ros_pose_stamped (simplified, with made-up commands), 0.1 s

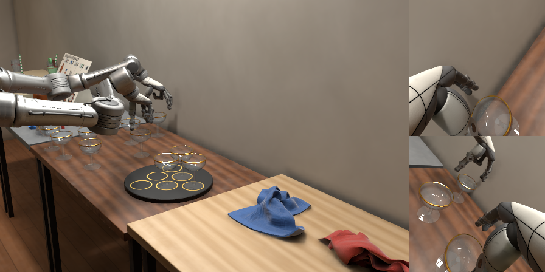R 671 240 142, 0 0 -100, 82 57 0, 100, tips 9 -7 134, 26 110 136, 6 109 135, -11 43 71. L 813 470 140, 0 0 -100, -98 18 0, 101, tips 9 7 134, 26 -109 135, 7 -109 135, -11 -43 71. Base. Camera 217 -1542 696, 36 88 -32, 92 -38 0
right_pose: {position: {x: 0.6714, y: 0.2396, z: 0.1419}, orientation: {x: 0.462, y: 0.887, z: 0.002, w: 0.001}}
right_gripper: {position: 0.0999}
right_thumb: {thumb_x: 0.0092, thumb_y: -0.0066, thumb_z: 0.1340}
right_index: {index_x: 0.0256, index_y: 0.1097, index_z: 0.1357}
right_middle: {middle_x: 0.0065, middle_y: 0.1093, middle_z: 0.1353}
right_ring: {ring_x: -0.0110, ring_y: 0.0434, ring_z: 0.0710}
left_pose: {position: {x: 0.8133, y: 0.4696, z: 0.1404}, orientation: {x: 0.642, y: -0.767, z: -0.001, w: 0.002}}
left_gripper: {position: 0.1006}
left_thumb: {thumb_x: 0.0091, thumb_y: 0.0074, thumb_z: 0.1338}
left_index: {index_x: 0.0255, index_y: -0.1095, index_z: 0.1354}
left_middle: {middle_x: 0.0066, middle_y: -0.1093, middle_z: 0.1354}
left_ring: {ring_x: -0.0107, ring_y: -0.0433, ring_z: 0.0712}
base: {forward: 0.0000, left: 0.0000, turn_left: 0.000}

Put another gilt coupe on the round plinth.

right_pose: {position: {x: 0.6715, y: 0.2392, z: 0.1420}, orientation: {x: 0.462, y: 0.887, z: 0.002, w: 0.001}}
right_gripper: {position: 0.1001}
right_thumb: {thumb_x: 0.0094, thumb_y: -0.0068, thumb_z: 0.1340}
right_index: {index_x: 0.0258, index_y: 0.1096, index_z: 0.1353}
right_ring: {ring_x: -0.0110, ring_y: 0.0434, ring_z: 0.0711}
left_pose: {position: {x: 0.8129, y: 0.4673, z: 0.1407}, orientation: {x: 0.642, y: -0.767, z: -0.001, w: 0.002}}
left_thumb: {thumb_x: 0.0094, thumb_y: 0.0076, thumb_z: 0.1338}
left_middle: {middle_x: 0.0065, middle_y: -0.1093, middle_z: 0.1353}
left_ring: {ring_x: -0.0108, ring_y: -0.0437, ring_z: 0.0706}
base: {forward: 0.0001, left: 0.0001, turn_left: 0.000}
